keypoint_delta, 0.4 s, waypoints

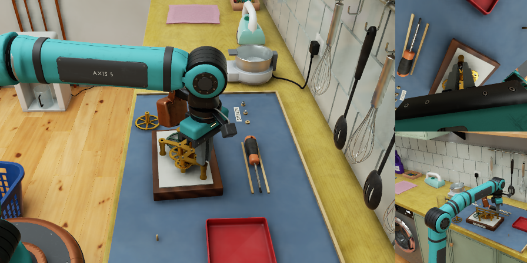R 18 582 665, 0 100 0, -68 0 -73, 9. Camera 694, 0 61 80, 100 -1 0

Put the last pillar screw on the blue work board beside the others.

R526475549502500490497500511
